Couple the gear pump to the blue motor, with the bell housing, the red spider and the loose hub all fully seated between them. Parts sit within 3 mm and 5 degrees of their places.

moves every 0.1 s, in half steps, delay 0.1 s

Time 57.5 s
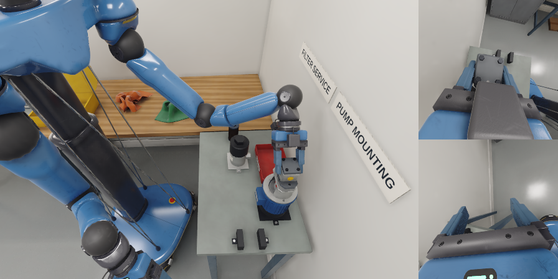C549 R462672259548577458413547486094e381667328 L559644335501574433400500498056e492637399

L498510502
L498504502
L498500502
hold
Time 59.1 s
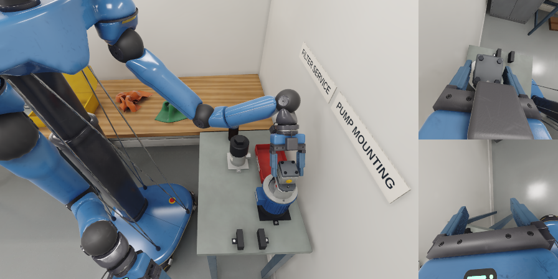C549 R461672259548577458413547486094e381667328 L559647335501574433400500498072e491638399

L499480518
L498462532
L499448544
L497444550500498500500
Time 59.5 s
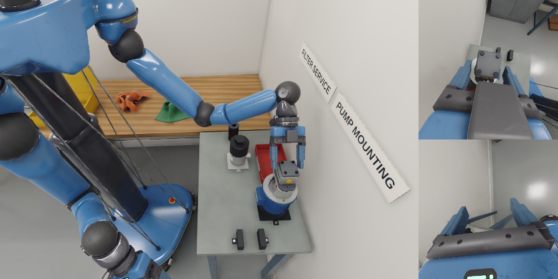C549 R462672259548577458413547486094e381667328 L558641340502574433400500498072e492638401

L493448550500492500500
L484466543502482500500
L478486535504472502500
L474496530504466502500
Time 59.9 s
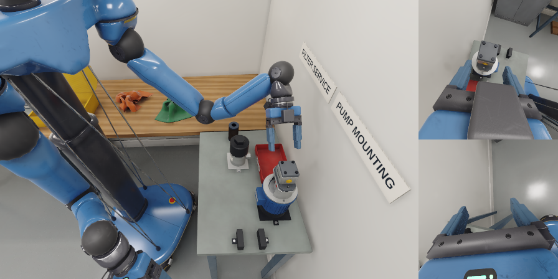C549 R462672259548577458413547486094e381667328 L556631351509575434401500487072e493638405

L474498530504466500500
L479498523502474500500
L487500513500484502500
L494502506
